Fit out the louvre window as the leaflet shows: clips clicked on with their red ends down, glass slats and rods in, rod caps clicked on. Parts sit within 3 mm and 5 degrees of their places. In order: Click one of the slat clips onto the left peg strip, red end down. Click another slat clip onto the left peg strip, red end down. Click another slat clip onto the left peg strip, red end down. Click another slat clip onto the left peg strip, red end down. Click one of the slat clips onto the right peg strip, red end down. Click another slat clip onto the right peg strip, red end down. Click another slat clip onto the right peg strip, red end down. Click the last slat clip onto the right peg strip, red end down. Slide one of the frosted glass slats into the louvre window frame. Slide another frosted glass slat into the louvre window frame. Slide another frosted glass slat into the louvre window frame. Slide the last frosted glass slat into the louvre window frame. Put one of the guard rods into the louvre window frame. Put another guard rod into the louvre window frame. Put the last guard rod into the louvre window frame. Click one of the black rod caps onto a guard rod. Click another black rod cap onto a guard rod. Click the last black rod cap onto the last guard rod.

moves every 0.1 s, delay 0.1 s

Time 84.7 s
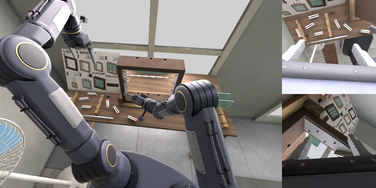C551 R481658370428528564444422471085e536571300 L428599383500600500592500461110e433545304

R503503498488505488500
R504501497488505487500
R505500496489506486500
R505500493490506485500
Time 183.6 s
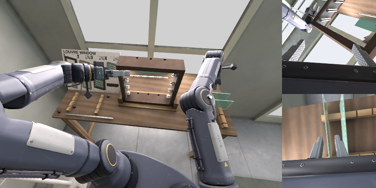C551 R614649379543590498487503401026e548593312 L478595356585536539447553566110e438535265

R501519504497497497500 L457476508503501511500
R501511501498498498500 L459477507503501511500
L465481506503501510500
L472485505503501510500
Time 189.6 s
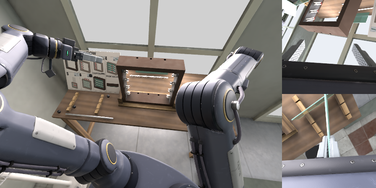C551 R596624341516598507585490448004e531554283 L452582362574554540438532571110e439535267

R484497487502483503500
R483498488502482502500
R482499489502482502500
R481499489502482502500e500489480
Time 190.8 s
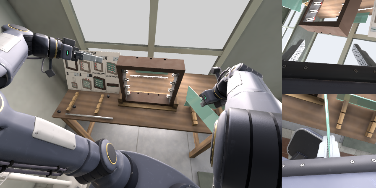C551 R571625330495597525597498526004e532539256 L452582362574554540438532571110e439535268

R475503498506483500500
R475503499507483499500
R474503501508483499500
R473504503508484499500
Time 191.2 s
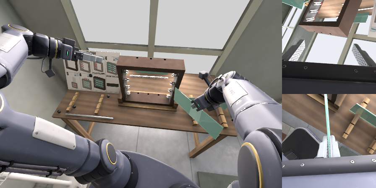C551 R560627330488594532586494550004e537536249 L452582362574554540438532571110e439535268

R473505504508484499500
R472505505509484499500
R472506506510485498500
R471506508511486498500
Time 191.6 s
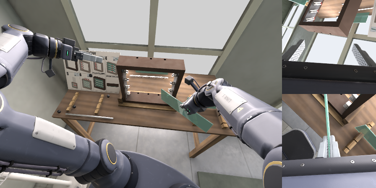C551 R548629333480590540571485569004e541534246 L452582362574554540438532571110e439535268

R471506510511486498500
R470507511511485497500
R470507512511486497500
R470508514512486496500
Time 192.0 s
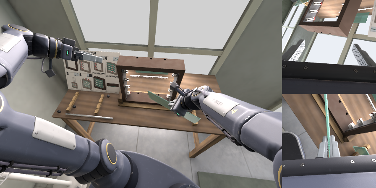C551 R535633337474583549553470579004e546534248 L452582362574554540438532571110e439535268

R471509514512487496500
R477507512510490497500
R482505510508492498500
R484505508507493498500
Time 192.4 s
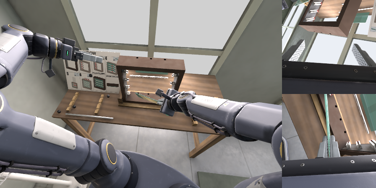C551 R522637344469576557536454581003e553536257 L452582362574554540438532571110e439535268

R485506509508493497500e547517531
R483506512509491496500e548524536
R482505514510491497500e535526534
R482506513510491497500e524527532
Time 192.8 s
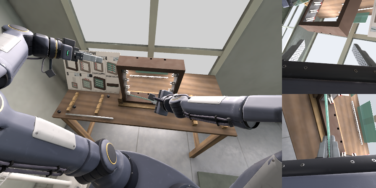C551 R515641349466571562524443579003e570543270 L452582362574554540438532571110e439535268

R484505513510492497500e517524528
R490506511508493497500e511520522
R495505507506494498500e508515514
R499502503
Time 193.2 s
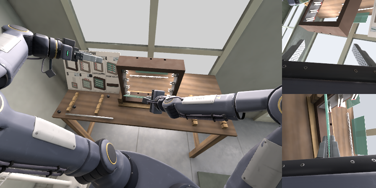C551 R508644355462564566511432572003e578553282 L452582362574554540438532571110e439535267

hold
R500499498501500500500
R500499498
hold
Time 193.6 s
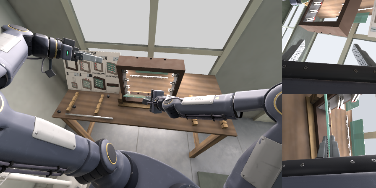C551 R508645356460563567508430571003e579555284 L452582362574554540438532571110e439535268

hold
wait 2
R500497499
hold
hold
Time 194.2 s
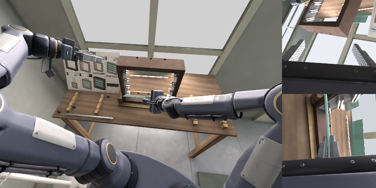C551 R507645356460563567508430571003e579555284 L452582362574554540438532571110e439535268

hold
R501504504501499501500
R501508509502498501500
R502508509502498502500
R502506507501498502500
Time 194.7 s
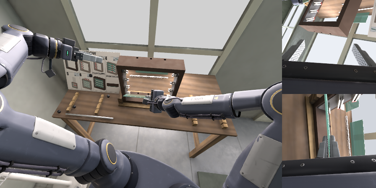C551 R508647358459562567508429570003e581559286 L452582362574554540438532571110e439535268

R502506506500498502500
R502506506
R504503503
R506501500
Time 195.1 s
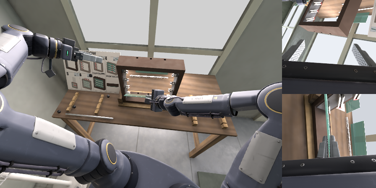C551 R508650362455561566508429570003e584564290 L452582362574554540438532571110e439535267

R504501500501501499500
R502502502501502498500
R500502504500503497500
R500503504500503497500
